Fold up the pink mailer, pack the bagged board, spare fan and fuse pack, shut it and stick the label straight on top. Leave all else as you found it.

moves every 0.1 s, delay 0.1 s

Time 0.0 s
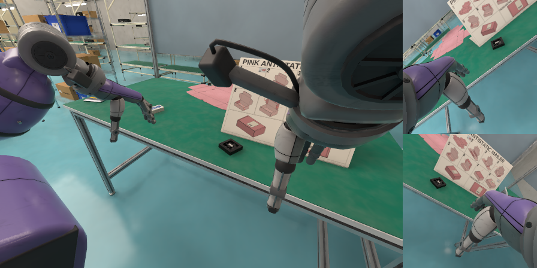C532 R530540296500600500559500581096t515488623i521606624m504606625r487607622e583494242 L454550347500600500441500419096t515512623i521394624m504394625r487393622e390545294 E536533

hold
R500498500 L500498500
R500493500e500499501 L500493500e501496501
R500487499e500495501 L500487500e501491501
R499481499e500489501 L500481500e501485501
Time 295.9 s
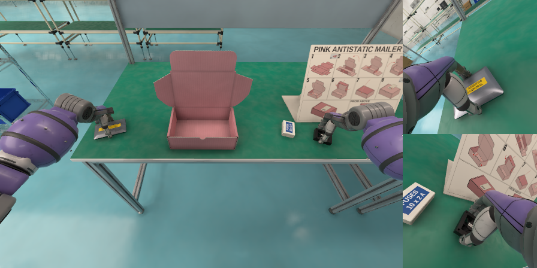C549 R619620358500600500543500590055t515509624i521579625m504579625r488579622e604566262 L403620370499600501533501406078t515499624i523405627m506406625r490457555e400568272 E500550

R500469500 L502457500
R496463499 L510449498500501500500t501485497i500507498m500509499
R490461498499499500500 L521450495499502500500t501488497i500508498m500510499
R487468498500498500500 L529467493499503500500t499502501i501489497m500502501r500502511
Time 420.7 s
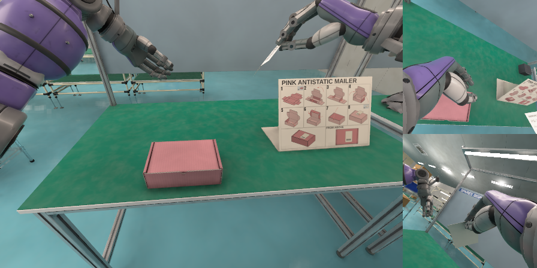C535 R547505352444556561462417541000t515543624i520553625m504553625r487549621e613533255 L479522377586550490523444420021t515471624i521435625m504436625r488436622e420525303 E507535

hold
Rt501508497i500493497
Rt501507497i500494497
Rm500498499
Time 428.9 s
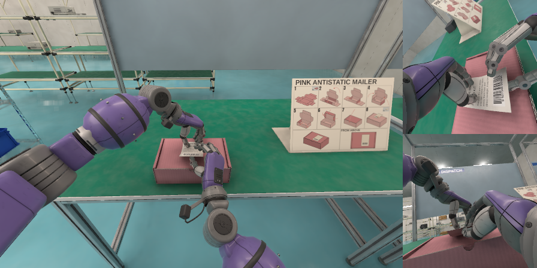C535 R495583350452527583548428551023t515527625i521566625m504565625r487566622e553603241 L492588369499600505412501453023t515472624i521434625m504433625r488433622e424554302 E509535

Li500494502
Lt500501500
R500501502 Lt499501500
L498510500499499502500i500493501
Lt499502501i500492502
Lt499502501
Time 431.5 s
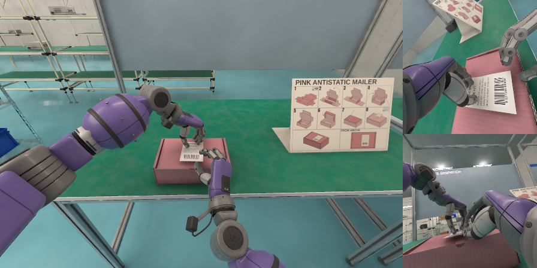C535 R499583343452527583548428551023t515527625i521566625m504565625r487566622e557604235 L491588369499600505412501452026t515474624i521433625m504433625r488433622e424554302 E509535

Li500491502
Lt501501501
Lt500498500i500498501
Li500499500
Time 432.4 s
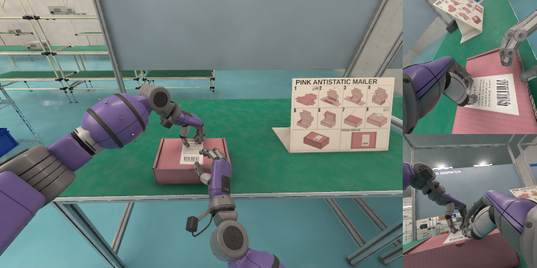C535 R499583343452527583548428551023t515527625i521566625m504565625r487566622e557604234 L491587369499600506412502452028t515473624i521428627m504433625r488433622e423554301 E509535

R508494489
R517488485 Lt500502500m500498500
R528485488
R534483494 L500498500500500501500
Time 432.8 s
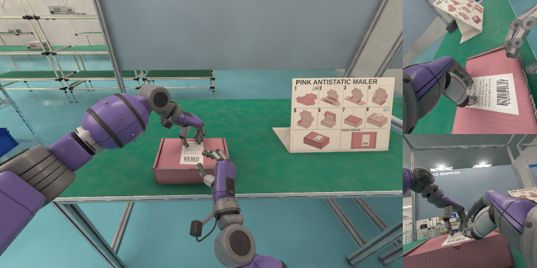C535 R502581339452527583548428551023t515527625i521566625m504565625r487566622e560604231 L491587369499600506412502452030t515476624i521430626m504431625r488430622e423554301 E509535

R538484499e535490499 L500495498499500502500
R539484502e536487501 L501491494
R539484504e535485501 L503489487
R536484503e530485500 L503492484
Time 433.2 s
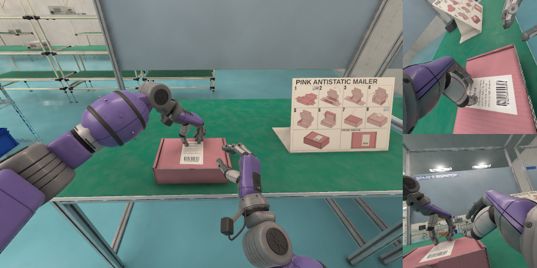C535 R517574338452527583548428551023t515527625i521566625m504565625r487566622e574600230 L492585368498600505412500452030t515476624i521430626m504431625r488430622e423552302 E509535

R531487502e526486499 L503501484
R522492502 L502509488
R511495502 L502514493
L500515498
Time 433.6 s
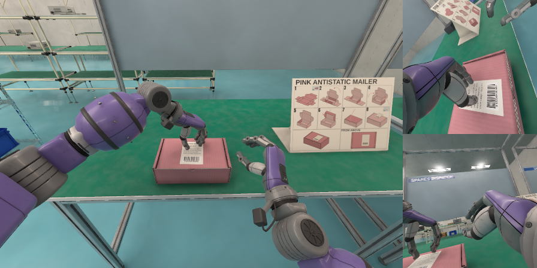C535 R530569339452527583548428551023t515527625i521566625m504565625r487566622e585594229 L493585362497600505412500452030t515476624i521430626m504431625r488430622e420553300 E509535

R500500500 L500512500
L499509500
hold
hold
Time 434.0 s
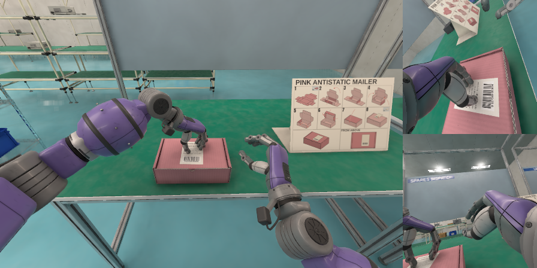C535 R531568339452527583548428551023t515527625i521566625m504565625r487566622e585594229 L493588362499600506412501452030t515476624i521431625m504431625r488430622e420555300 E509535

hold
L499505499
L499496498
L499489493
L499485484
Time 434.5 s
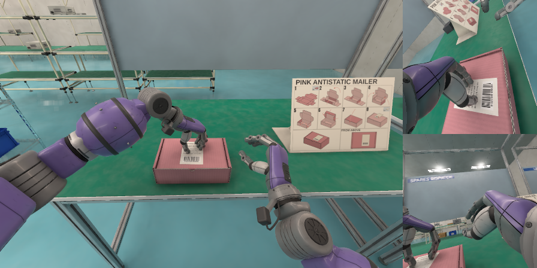C535 R531568339452527583548428551023t515527625i521566625m504565625r487566622e585594229 L493587361498600505412500452030t515476624i521430626m504431625r488430622e420555299 E509535

L499489477
L499499477
L499508483
L500514492
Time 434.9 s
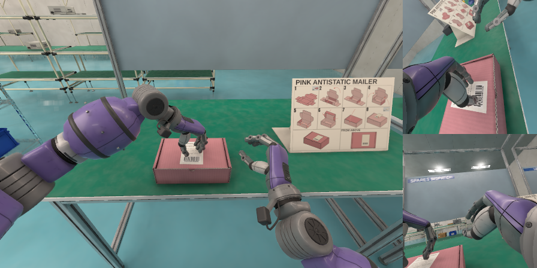C535 R531568339452527583548428551023t515527625i521566625m504565625r487566622e585594229 L492584352498600505412500452030t515476624i521430626m504431625r488430622e415555297 E509535

L500514498
L501513500
L500509500
hold
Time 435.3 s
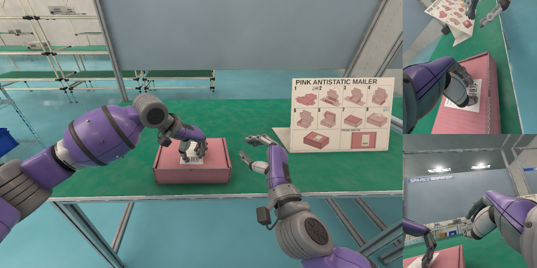C535 R531568339452527583548428551023t515527625i521566625m504565625r487566622e585594229 L493588352498600505412501452030t515476624i521431625m504431625r488430622e414557296 E509535

hold
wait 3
R501498501t500496500i500504500m500505500r500505500 L499501500t501506500i500493500m500495500r500496500
R503495501t500491500i500510500m500510500r500510500 L498494499t501513500i500486500m500490500r500490500
R504494500t500486500i500515500m500515500r500512500 L497485499t500516500i500480500m500486500r500487500
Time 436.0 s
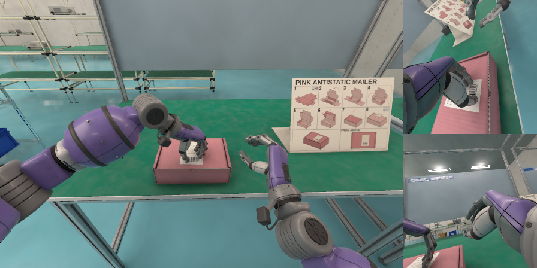C535 R531568339452527583548428551025t515527625i521566625m504567625r487567622e585594229 L492588351498600505412501452032t515477624i521430625m504429625r488429622e414557296 E509535

R505494500t500486500i500514500m500514500r500514500 L491476497t500510500i500488500r500490499
R504494500 L475471491i500497500e479483494
R504494500 L459470485
R504494500 L448468483i500503500r500499500
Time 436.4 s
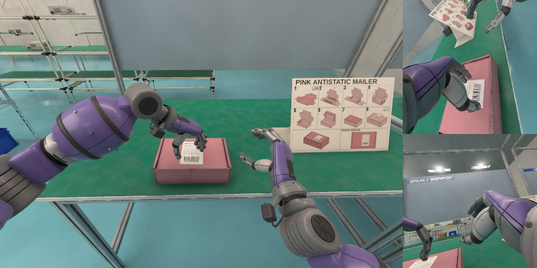C535 R532566339452527583548428551057t515511625i521583625m504583625r487583622e587592230 L488580350497600505412500452061t515491624i521413625m504416625r488416621e410553295 E509535

R504494500 L448470482
R504494500 L449469482i500501500
R504494500 L450470482
R504494500 L455473484
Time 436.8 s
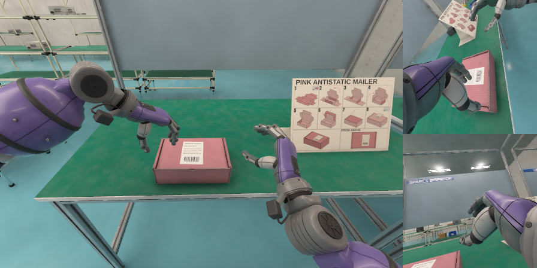C535 R534563339452527583548428551059t515510625i521584625m504584625r487585622e590591230 L467567343498600505412501452060t515491624i521416625m504416625r488415621e395546285 E509535

R504494500 L465480487
L481489493
L493496498
hold
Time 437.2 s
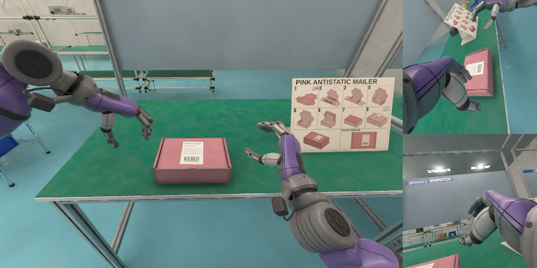C535 R536561339452527583548428551059t515510625i521584625m504584625r487585622e592589231 L453559338498600505412501452060t515491624i521416625m504416625r488415621e386540277 E509535

hold
hold
hold
R500499499
hold
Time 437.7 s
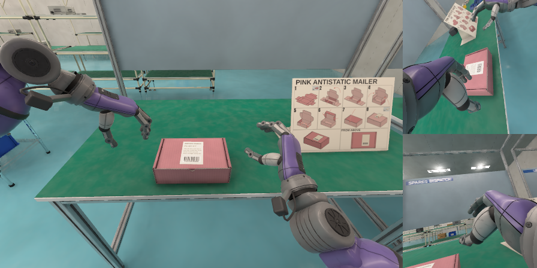C535 R536561339452527583548428551059t515510625i521584625m504584625r487585622e591589231 L453559338497600505412500452060t515491624i521416625m504416625r488415621e386540277 E509535

hold
hold
hold
hold
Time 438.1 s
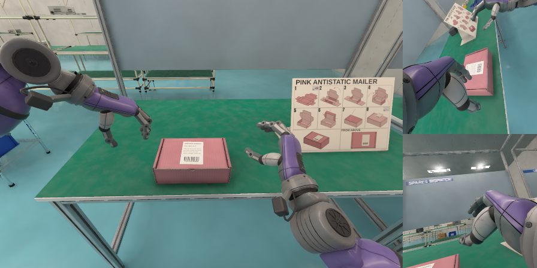C535 R536561339452527583548428551059t515510625i521584625m504584625r487585622e592589231 L453559338497600505412500452060t515491624i521416625m504416625r488415621e386540277 E509535

hold
hold
hold
hold
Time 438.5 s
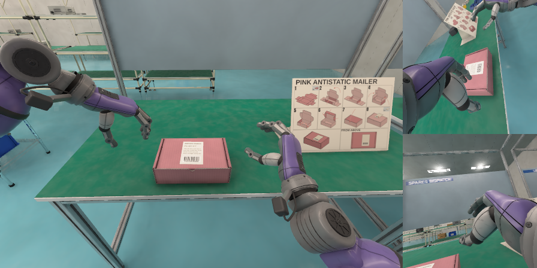C535 R536561339452527583548428551059t515510625i521584625m504584625r487585622e592589231 L453559338497600505412500452060t515491624i521416625m504416625r488415621e386540277 E509535

done
